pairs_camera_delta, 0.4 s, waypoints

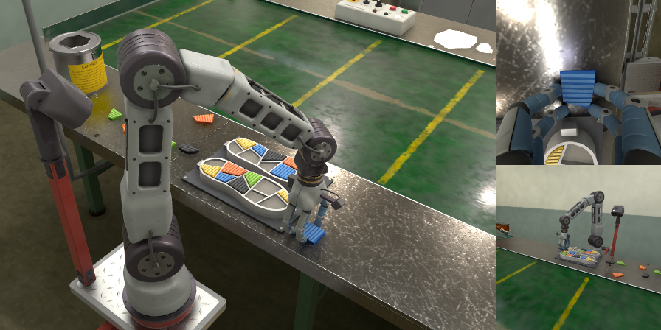R 134 148 1205, -2 79 62, -63 48 -62, 44, tips 18 -31 146, 18 30 146, -18 23 145, -18 -23 145. Camera 879, 2 -78 -62

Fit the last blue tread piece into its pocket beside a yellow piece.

position x=-1 y=-22 z=-15 rotation rx=+0.6 ry=-22.2 rz=-17.5 grip=-15 thumb thumb_x=+0 thumb_y=+6 thumb_z=-1 index index_x=+0 index_y=-8 index_z=-1 middle middle_x=+0 middle_y=+0 middle_z=-1 ring ring_x=+0 ring_y=-1 ring_z=+0
